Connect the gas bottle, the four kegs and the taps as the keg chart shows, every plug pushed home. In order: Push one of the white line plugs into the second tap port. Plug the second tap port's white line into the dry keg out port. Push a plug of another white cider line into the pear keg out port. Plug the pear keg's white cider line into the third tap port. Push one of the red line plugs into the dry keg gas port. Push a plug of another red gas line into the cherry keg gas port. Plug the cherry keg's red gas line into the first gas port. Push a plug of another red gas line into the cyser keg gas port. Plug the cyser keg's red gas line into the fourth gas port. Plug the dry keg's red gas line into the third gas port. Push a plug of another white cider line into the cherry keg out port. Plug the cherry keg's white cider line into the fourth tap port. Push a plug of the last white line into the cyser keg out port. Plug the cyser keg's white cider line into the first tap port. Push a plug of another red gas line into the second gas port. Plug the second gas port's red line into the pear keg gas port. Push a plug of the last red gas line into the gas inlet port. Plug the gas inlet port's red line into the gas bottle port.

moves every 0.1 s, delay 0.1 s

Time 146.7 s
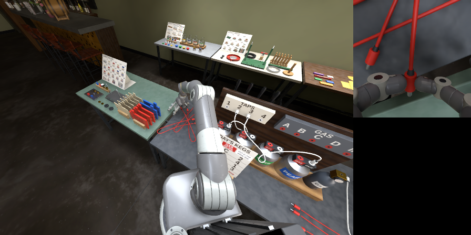C551 R511713452495599511410500457010t500480659i530592677m500513661r470618663e530595360

Rt500508495m500488493r500492505
Rr500492505
R500503500r500492505
R500513499r500492505
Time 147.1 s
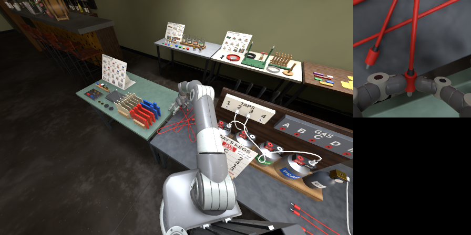C551 R510713452495599511410500457010t500481659i530594676m500513661r470608669e530595360

R500523499r500492505
R500525500
R500529499t500509495i500501500m500486492r500494503
R498530498499500496500t500511494m500483490r500493504
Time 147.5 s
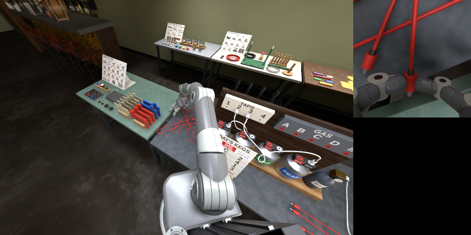C551 R511718453490599512410496457010t500481659i530594676m500513661r470609669e532601362

R496528496t500509495m500486492r500494504
R493525495t500503499i500499500m500495498r500497502
Rt500499500m500501500r500497502
Rt500498500m500502500r500496503
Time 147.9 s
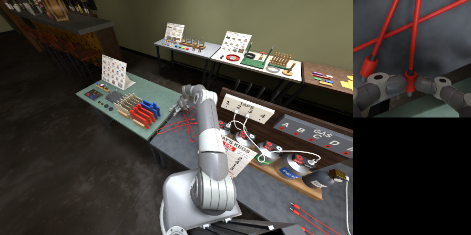C551 R511721454485598511410491457010t500480659i530595676m500513661r470616664e535604362

Rt500496500m500504500r500494505
Rt500495500m500505500
R495515495t500492499i500514493m500510499r500496504
Rt500495499i500517491r500495504
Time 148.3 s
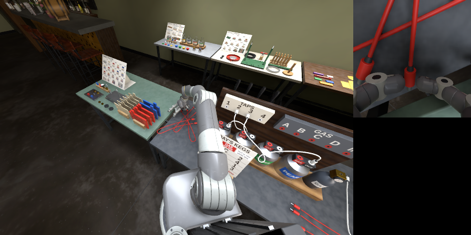C551 R511722453486598510410492458018t500477659i530594676m500517661r470624657e534605362

Rt500497499i500521488r500495504
Ri500515490r500493506
Ri500512491r500493506
Ri500509493r500492507
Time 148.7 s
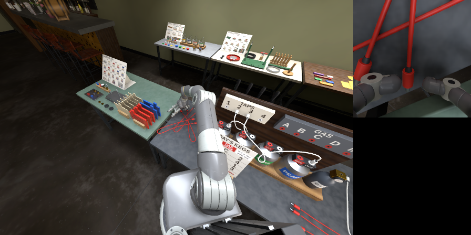C551 R511722453487599510410492458029t500473658i530615665m500525660r470626655e534605362

R497512495i500507495
R498506494
R499500493t500501500r500495504
R501492492r500491507e481480496
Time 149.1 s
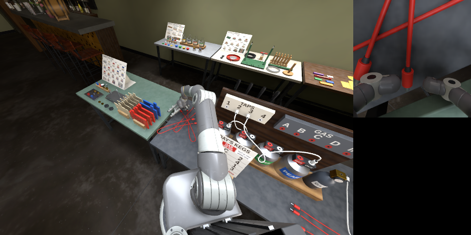C551 R511722453487599510410493458029t500472658i530625657m500525660r470624657e534604362

R503486491i500502498r500491506
R504484493i500502498r500500498
R504487494r500506493
R503492497r500510491
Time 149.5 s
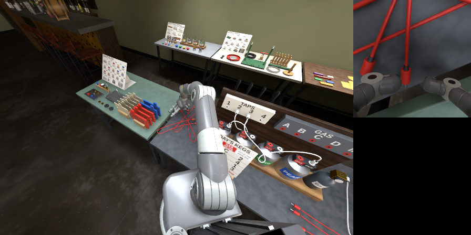C551 R512716449493599511410498457028t500473658i530623659m500525660r470613667e531595360

hold
R499500500i500503497r500505497
Rr500501500
R500501500r500501500
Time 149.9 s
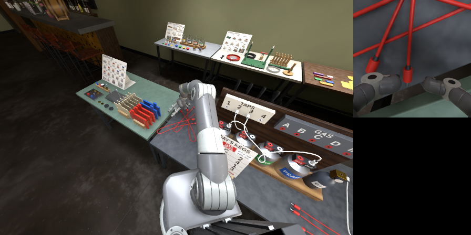C551 R512714448495599511410500457028t500473658i530623659m500525660r470624657e530592359

R500506502500497500500
R500512505500493500500
R500515506500492500500
R500515506500492500500
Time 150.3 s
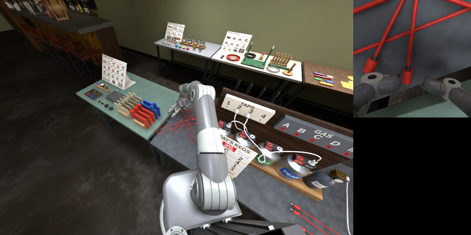C551 R512718450494599510413500451028t500473658i530622659m500525660r470624658e531598360

R501514506501494500500r500502498
R501516505r500501499
R499518503500498499500r500501499
R497519502r500498502
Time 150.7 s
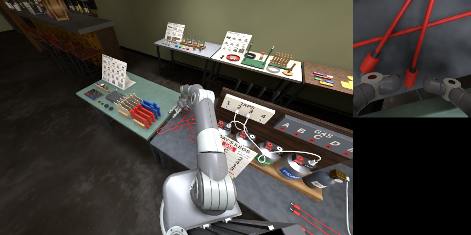C551 R512722453490599509417497445028t500473658i530622659m500525660r470630651e533606362

R497518500r500495505
R496516498t500504500i500502498m500496500r500491509
R496514498t500505500m500495500
R496513498
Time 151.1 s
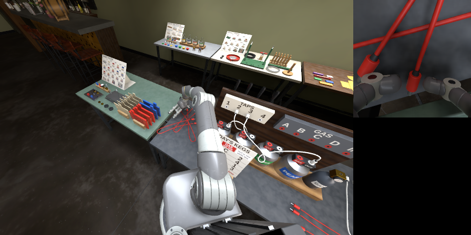C551 R512724454486599508417493444027t500474658i530622659m500524660r470634647e534609363

Rt500503500i500503497m500495500r500491509
Rt500503500m500495500
Rt500503500m500495500
Rt500503500m500495500
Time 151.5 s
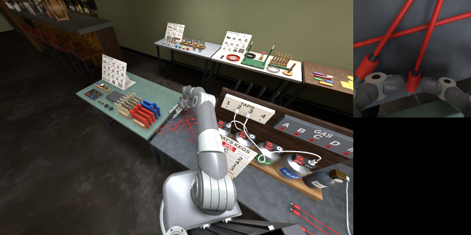C551 R512724454485599508418492444017t500478658i530621660m500518660r470633648e535609363

Rt500504500m500495500
Rt500499500m500499500
Rt500504497i500502498m500492495r500490510
Rt500509494i500498501m500484490r500488512
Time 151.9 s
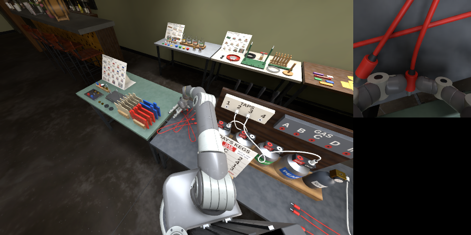C551 R512724454485599508418492444011t500481658i530621660m500515661r470632649e535609363

Rt500514492i500495504m500479486
Ri500493505
R496513498502501490500t500516491i500495504m500477486
Ri500497502r500489511
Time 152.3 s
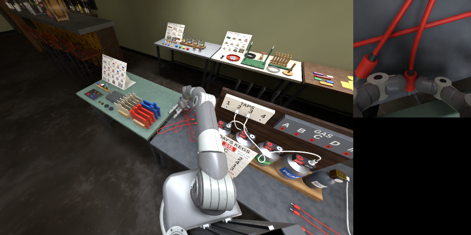C551 R512724454485598508418492444010t500480659i530611668m500513659r470632649e535609363

Ri500499500
hold
R497514498
hold
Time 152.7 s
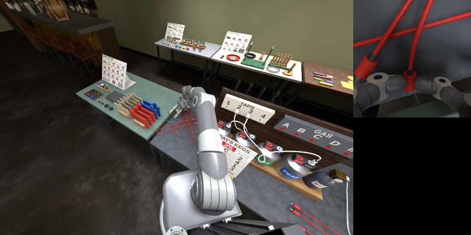C551 R512724454485599508418492444010t500480659i530604673m500512659r470632649e535609363

hold
R496513498
R496510498
R496507498
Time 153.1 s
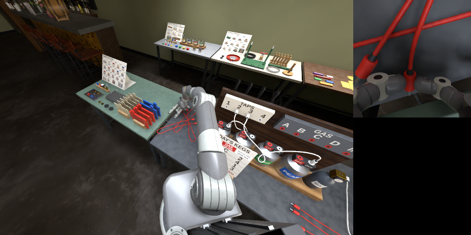C551 R512724454485599508418492444010t500480660i530602674m500512659r470632649e535609363

R497501498
R497494499
R498486500t500517489i500505497r500489510
R499480500r500489510
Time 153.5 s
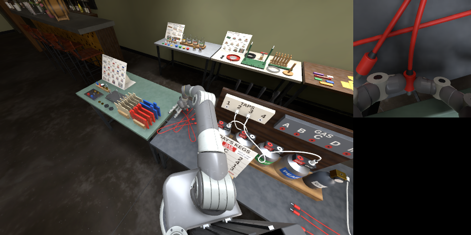C551 R512722453488599508418494444009t500480660i530602674m500512659r470628654e534606362

R500479501r500489509
R500482500t500514491m500483490r500489508
R500490500t500510493i500499500m500488494r500490507
Rt500509494i500499500m500490495r500492505
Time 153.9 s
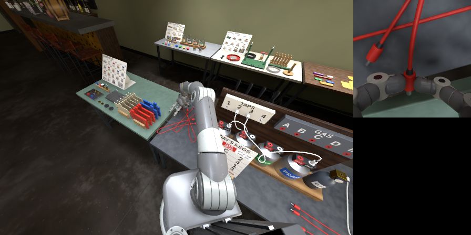C551 R512713453493599510417500444009t500480660i530607671m500512659r470611668e531597360

Ri500501499r500495503
Rr500497502
R500498499r500496502
R502490497
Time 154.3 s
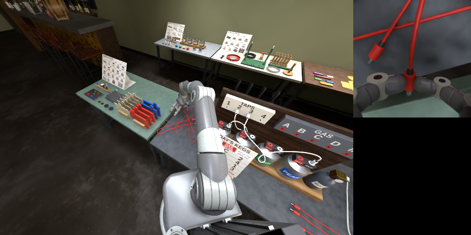C551 R512713453493599510417500444010t500480659i530601674m500512660r470605672e531598360

R506480494500500499500i500506496r500499500
R514471487499498497500r500498501
R522467478496495493500r500497501
R527467474493491487500m500488493
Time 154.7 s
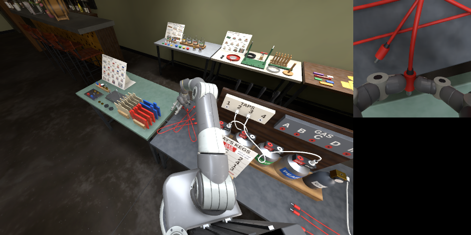C551 R516703448497600509418502442010t500480659i530602674m500512660r470601674e533585356

R529470472490488483500t500511494m500486492r500497501
R529472473489487480500t500512493m500484490r500496501
R530473474489488479500t500514492m500482489
R529474474489488479500t500515491m500480487
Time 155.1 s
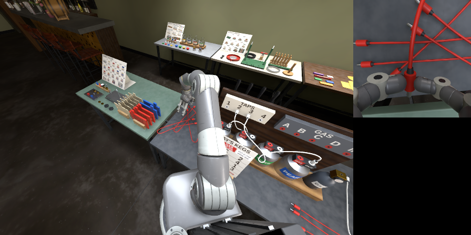C551 R530690436521598498432513428000t500484657i530603674m500506656r470596675e526574351

R529475475490488478500t500511494m500487493
R528475476490489478500t500501502i500522483m500503505r500530481
R518484485493493486500t500502502m500502505
R506495495t500504501
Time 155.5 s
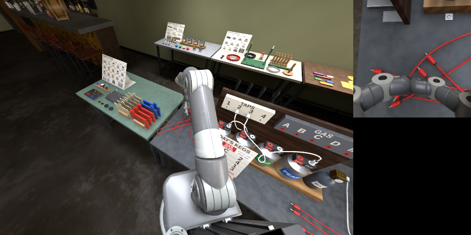C551 R542679426549587491450520415000t500486657i530610669m500505657r470609668e519569347

Rt500502499m500500501
Rt500507495i500503497m500491495r500496503
Rt500503498i500494505m500496499r500493506
R500499500500500500500t500502499i500497503m500499500
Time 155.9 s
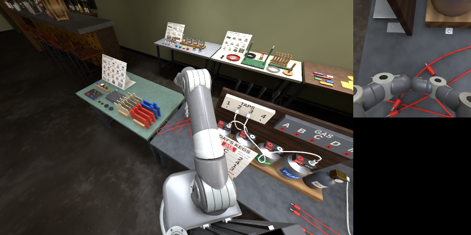C551 R543679425551585490451519415000t500487658i530618663m500506659r470622659e518569347

Rt500496500i500502498m500506501r500499501
R500499500t500489501i500505496m500514501r500504496
R500498500t500486500i500506495m500518501r500507494
hold
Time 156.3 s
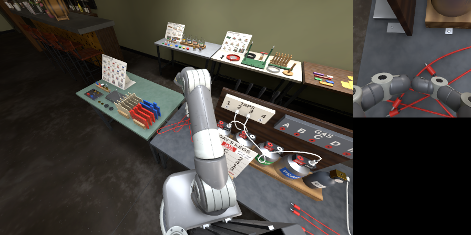C551 R543678425551586490451519415009t500482659i530615665m500514660r470620661e518569347

R501498499i500505496m500507500
R500498501500500501500t500498499i500505496
R497497507501500504500i500505496
R497502515502502507500i500505495
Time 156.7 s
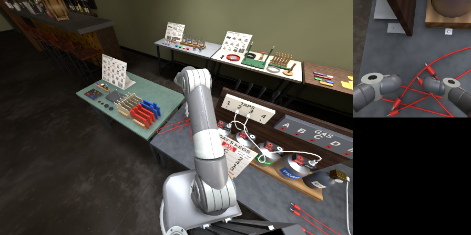C551 R543677425550586490451519415028t500473658i530619662m500524660r470625657e518569347

R502517525503504510500i500504496
R506532532504506514500i500504496
R502538535505509518500
R494536534506512520500
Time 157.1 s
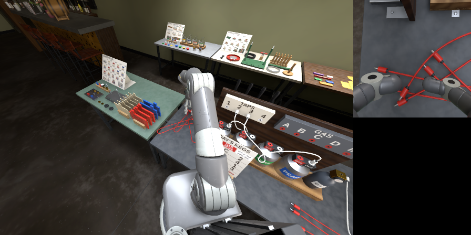C551 R543686437534594491442514420028t500473658i530621660m500524660r470625657e528582355

R483535532506514521500
R478535528506514520500
R482536521505512515500i500505496
R490535513503509509500
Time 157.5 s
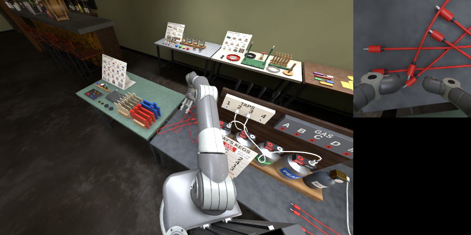C551 R536700449507600494426501433028t500473658i530621660m500524660r470625657e535598360

R495529505502505505500
R498520501501502502500i500501499
R500509500
hold
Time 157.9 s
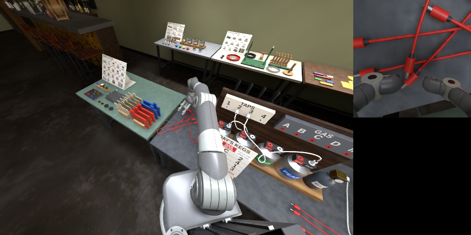C551 R533713452498600496420496440028t500473658i530625656m500524660r470625657e536610362

hold
hold
R501506498502501500500
R502513497503501500500
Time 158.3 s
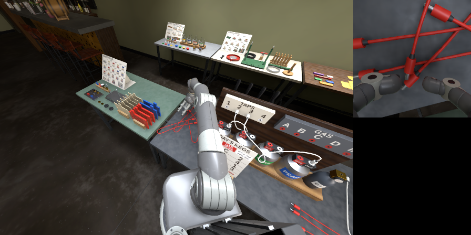C551 R533713452498600497420497440028t500473658i530625656m500524660r470625657e537609362

R503514497504501500500
R503513497504501500500
R502513497503501501500
R502514497
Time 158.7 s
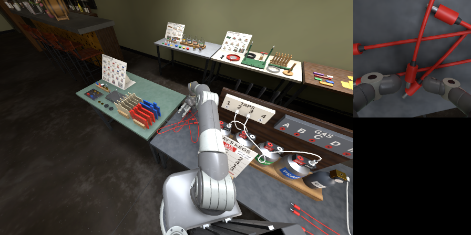C551 R534719451499600501419500441028t500473658i530625656m500524660r470625657e539606361

R501513499
R499511501
R499507502
R501503502
